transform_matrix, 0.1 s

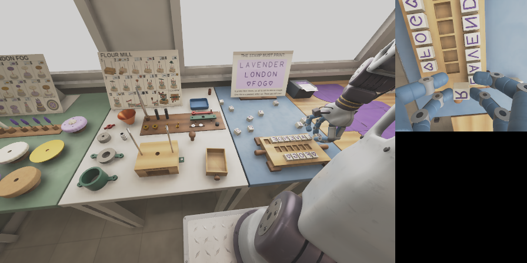R 627 -340 78, -1 1 -100, 100 -10 -1, 33, tips 18 -25 131, 18 24 131, -18 20 148, -18 -20 148. Base. Camera 322 182 489, 67 -7 -73, -10 -99 0
matrix: 0.098 0.995 -0.007 0.627 0.995 -0.098 0.006 -0.340 0.005 -0.007 -1.000 0.078; gripper: 0.033; thumb: 0.018 -0.025 0.131; index: 0.018 0.024 0.131; middle: -0.018 0.020 0.148; ring: -0.018 -0.020 0.148
base: 0.000 0.000 0.000

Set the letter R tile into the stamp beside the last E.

matrix: 0.073 0.997 -0.022 0.637 0.997 -0.072 0.034 -0.273 0.032 -0.024 -0.999 0.078; middle: -0.018 0.015 0.147; ring: -0.018 -0.015 0.146
